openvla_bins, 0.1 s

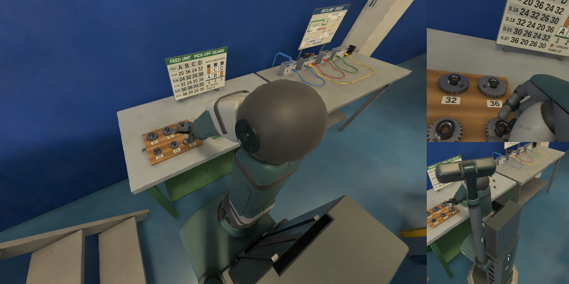R -143 -21 723, -42 56 71, 2 -78 63, 16, tips 17 25 106, 18 68 106, 6 44 74. Base. Camera 1462, 0 -62 -78

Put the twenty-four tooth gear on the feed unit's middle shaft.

122 132 128 128 125 130 52 128 127 129 128 130 129 128 128 128 128 128 128
